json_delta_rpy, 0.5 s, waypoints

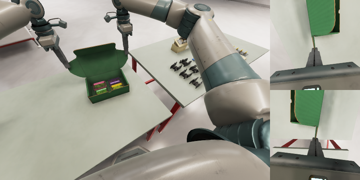R 707 -157 198, -6 0 -100, 100 8 -6, 2. L 679 200 198, -6 -1 -100, -99 -9 6, 2. Base. Camera 128 -23 554, 58 -20 -79, -32 -95 0

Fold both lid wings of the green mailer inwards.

{"right": {"position": {"x": -27.9, "y": 2.7, "z": 1.9}, "rotation": {"roll": -1.1, "pitch": -0.5, "yaw": -22.1}, "grip": 0.00}, "left": {"position": {"x": -21.5, "y": -7.4, "z": 1.6}, "rotation": {"roll": 1.2, "pitch": -0.1, "yaw": 20.5}, "grip": 0.00}, "base": {"forward": -0.1, "left": -0.1, "turn_left": 0.0}}
